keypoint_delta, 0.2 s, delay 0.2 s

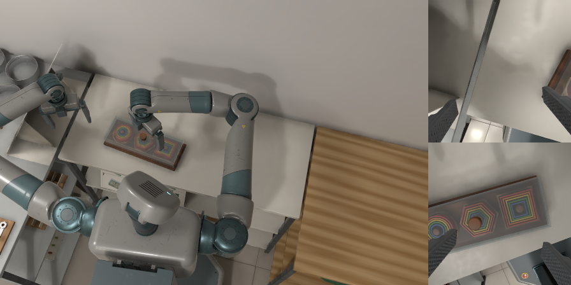R -195 1461 720, -1 100 1, 71 1 -70, 128. L -508 1495 791, 0 100 0, 98 0 21, 128. Base. Camera 1633, 3 90 43, 100 -4 0

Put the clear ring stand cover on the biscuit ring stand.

R513485484503501499503498499 L500491500500500500500500500 B500500500
